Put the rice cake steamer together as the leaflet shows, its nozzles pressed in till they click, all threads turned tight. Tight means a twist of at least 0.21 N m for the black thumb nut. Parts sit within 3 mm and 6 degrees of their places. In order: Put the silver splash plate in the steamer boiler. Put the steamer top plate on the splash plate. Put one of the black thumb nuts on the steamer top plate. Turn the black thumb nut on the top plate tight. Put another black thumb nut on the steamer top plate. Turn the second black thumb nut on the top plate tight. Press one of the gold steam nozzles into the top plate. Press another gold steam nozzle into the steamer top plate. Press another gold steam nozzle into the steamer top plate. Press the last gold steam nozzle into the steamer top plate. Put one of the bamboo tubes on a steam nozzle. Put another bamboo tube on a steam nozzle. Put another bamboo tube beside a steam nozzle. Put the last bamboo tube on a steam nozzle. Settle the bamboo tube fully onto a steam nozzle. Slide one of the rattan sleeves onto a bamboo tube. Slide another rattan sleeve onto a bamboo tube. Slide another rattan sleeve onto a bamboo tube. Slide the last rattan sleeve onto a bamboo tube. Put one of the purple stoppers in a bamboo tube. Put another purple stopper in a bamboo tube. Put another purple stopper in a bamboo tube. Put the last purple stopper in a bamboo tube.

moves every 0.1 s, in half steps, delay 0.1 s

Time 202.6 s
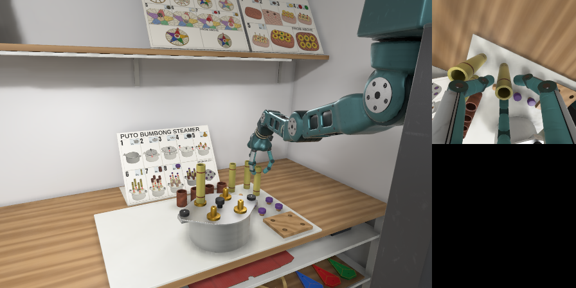C517 R544611536500600500537500407041t500471652i525514653m475515652e563545455

Rt500503500i497498500m502499500
Rt500505500i495497500m504498500
Rt500505500
Rt500505500i495497500m504498500
Rt500505500i496498500m504498500
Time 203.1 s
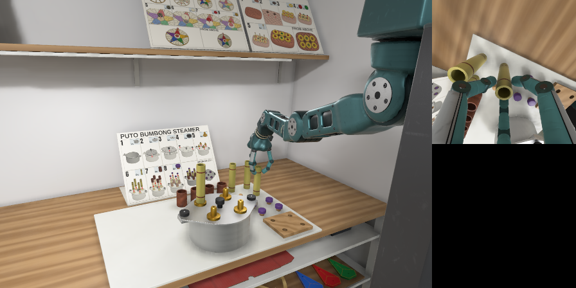C517 R544611536500600500537500407032t500476652i521512653m478513652e563546455

Rm504498500
Rt500505498i493496497m506497498
Rt500512494i484491491m515491492
R500496500t500516492i478487487m521488488
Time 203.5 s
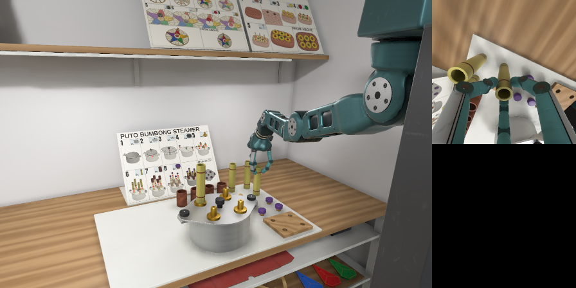C517 R544611536500600500537500407025t500479652i518510652m481511652e563546455

R500484500t500513494i482490490m517490491
R498468498t500512495i484491492m516491492
R490450483500496500500t500511495m515491492
R478438465500490500500i485491492
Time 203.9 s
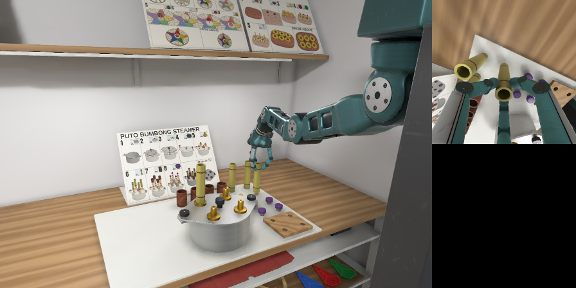C517 R543606535500600500537500407023t500480652i517510652m482510652e563547454

R464440444500484500500m514492493
R454448425498478500500i486492492
R449456416498476500500
R447456414498474500500t500510496i486492493
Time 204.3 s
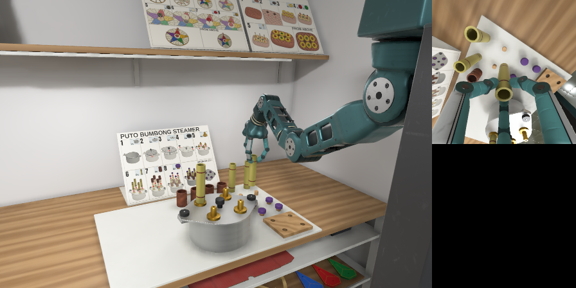C517 R535594522500600501549501413023t500480652i517510652m482511652e561558448

R447456414498474500500
R447456414498474500500t500510495
R445456414496474500500
R445458414496474498500
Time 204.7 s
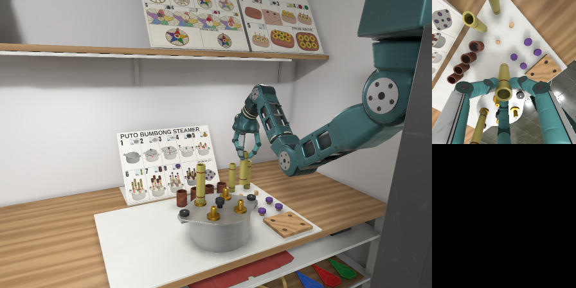C517 R524584503500600502565501424023t500480652i517510652m482510652e556566440

R445456416498474500500
R447458416498476500500t500511495i485491492m515491492
R452466424498478500500t500512495
R461478435498480500500
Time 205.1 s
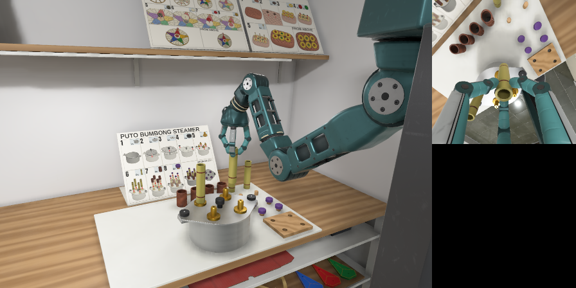C517 R512575485500600502577501437023t500480651i517510652m482510652e548567436

R474492459498488500500
R486502478498494500500
R495504493
hold
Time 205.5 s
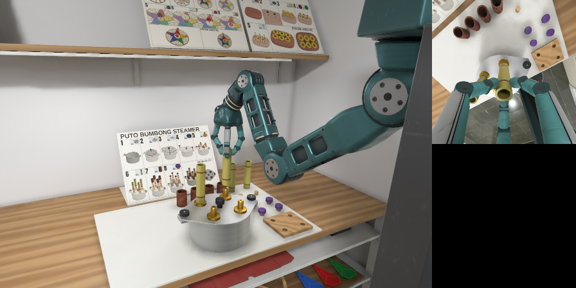C517 R508574477500600501582500443023t500480652i517510652m482510652e544568433

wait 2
Rt500511495i486491492m514492492
hold
R500500500
hold
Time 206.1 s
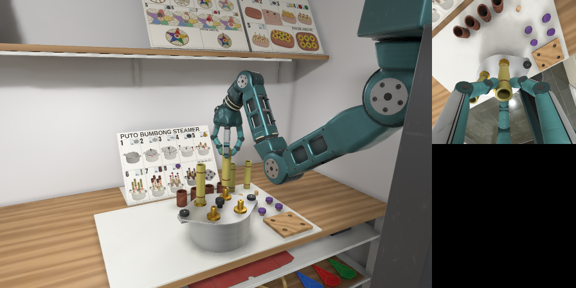C517 R507574478500600501582500443023t500480651i517510652m482510651e544568433

Ri484491492m515491492
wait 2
R502502500498500502500
R502506502496500502500
R502508502
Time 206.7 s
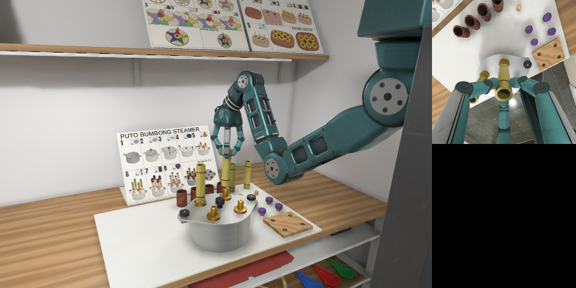C517 R508574478499600500582500443023t500480652i517510652m482510651e544568433

R500510502
R500514500
R500516500
R500520500
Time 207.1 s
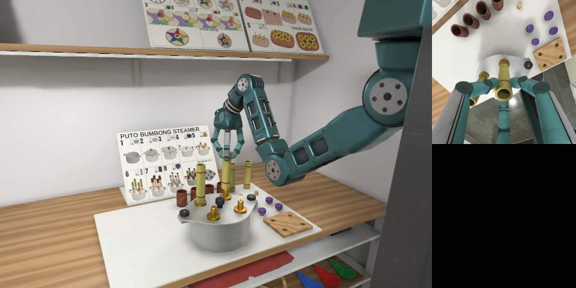C517 R508577478499600499582500443023t500480652i517510652m482510651e545569432

R500524500
R500524500
R500524498
R500520498
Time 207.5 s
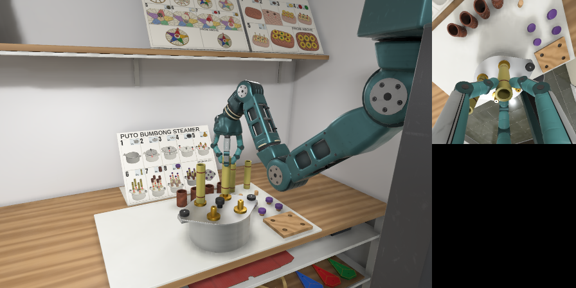C517 R508582478499600499582500443023t500480652i517510652m482510651e546572430

R500512500
R500506500
hold
hold
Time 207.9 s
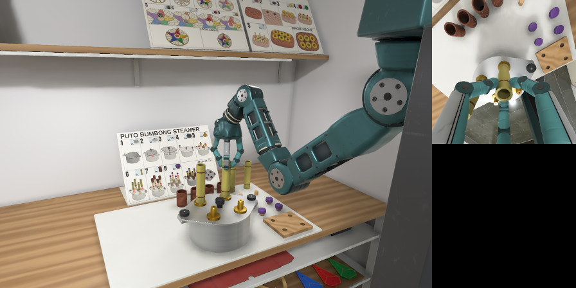C517 R508584478499600499582500443024t500480652i517510652m482511651e547573429

Rt500509496i488493494m511493495
Rt500503499i496497498m504498498
Rt500499500i501500500m499500500
Rt500499500i501501500
Rt500498500i501501500m499501500
Rt500498500i502501500m498501500
Rt500494500i506503500m495503500
Rt500494500i506504500m494503500
Rt500495500m496502500
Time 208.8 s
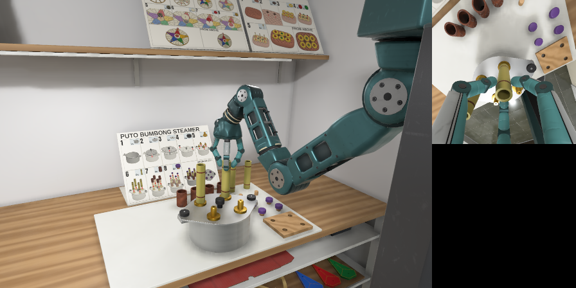C517 R508584478499600499582500443034t500475652i522512652m477513652e547573429

hold
hold
Rm500500501
R500496500t500499501
R500482500
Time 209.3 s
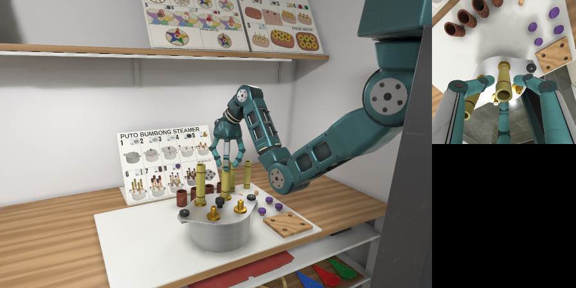C517 R508584478499600499582500443041t500471652i525515652m475515652e547574429

R502466502
R501446506502500502500
R504436517504504504500i501500500m499500500
R508458537509510507500
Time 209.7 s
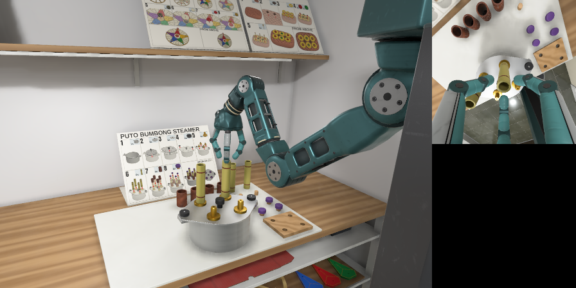C517 R508575479498600500582502443042t500470653i525515652m475515653e546570432

R514490560515514512500t500499500
R517520580520518516500
R520540593524522521500t500498500i501501500m499501500
R522548595526524521500
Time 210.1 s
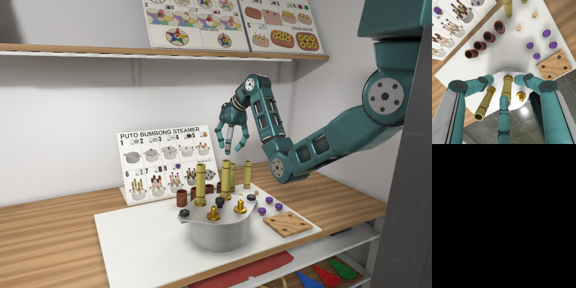C517 R510575494489599513574516435043t500470653i526515652m474515653e549569435

R520548595526524521500i502501500
R520548595528524521500
R520548595528524521500t500499500m499501500
R520548597528524521500
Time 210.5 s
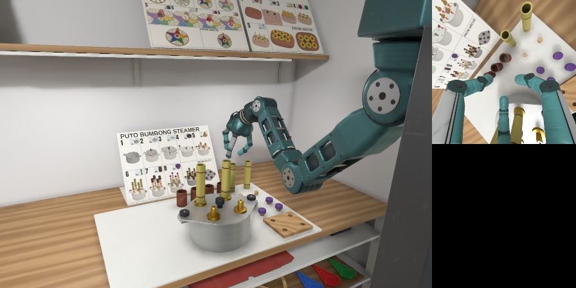C517 R515585515478592533557540428046t500468653i528516652m473516653e557575432

R518550594528524521500i501501500
R517548586526522519500
R514546570522518517500
R509536545515512510500
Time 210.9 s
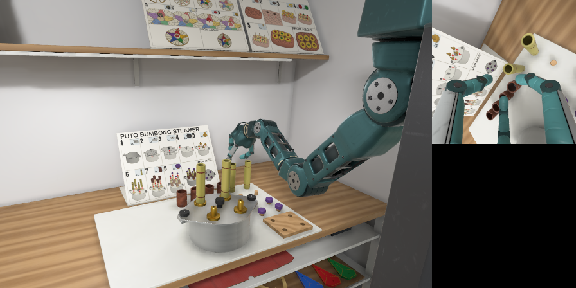C517 R518595535473581553538559429048t500468653i529516652m472516653e561577432

R504526523508506505500
R501512508
R500504502
hold
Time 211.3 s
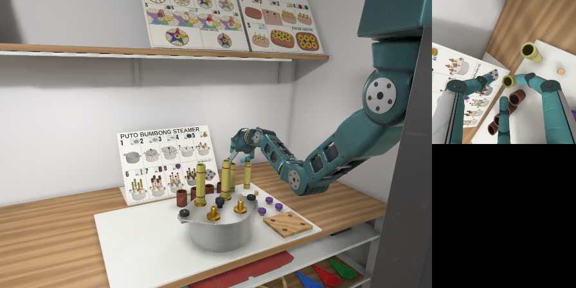C517 R519600540473577558533564431049t500468653i529517652m472516653e561576432

hold
hold
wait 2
R498506504
R495514508
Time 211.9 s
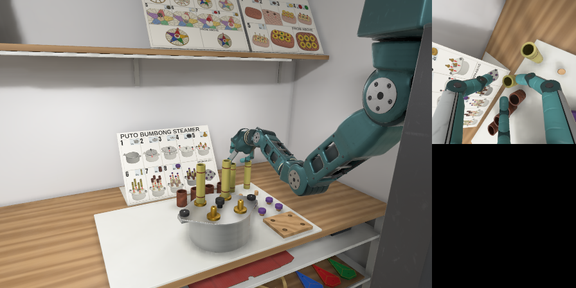C517 R519600540473577558533564431049t500468653i529517652m472516653e561576432

R492522515
R490528519
R490526517
R493518513
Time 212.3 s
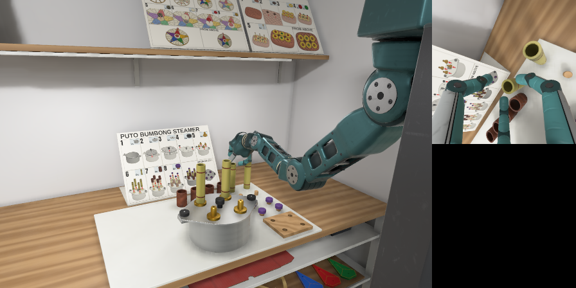C517 R517605543473577558533564431049t500468653i529517652m472516653e560574435

hold
R500500502
hold
hold
Rt500504500i498499500m503498500
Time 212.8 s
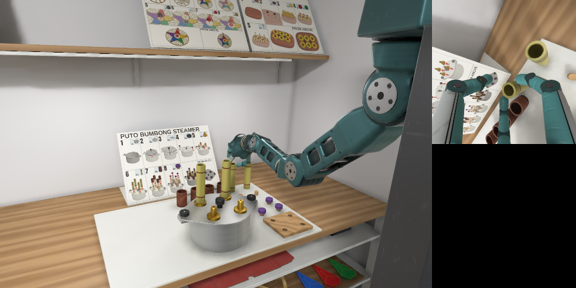C517 R517606545473577558533564431049t500468653i529517652m472516653e559572436

Rt500510500i493496500m508495500
Rt500511500i490494500m510494500
Rt500506500i491495500m505497500
Rt500504500i496497500m504498500
Rt500503498i497498498m505497497
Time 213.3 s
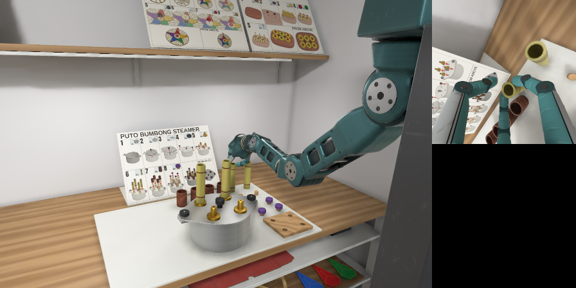C517 R517607545473577558533564431031t500478653i522513653m479512653e559572436

Rt500506497i493496496m509495496
R500490500t500501500i496497499m504498499
R500476500t500498501i495497499
R500466500i494497500m504498500
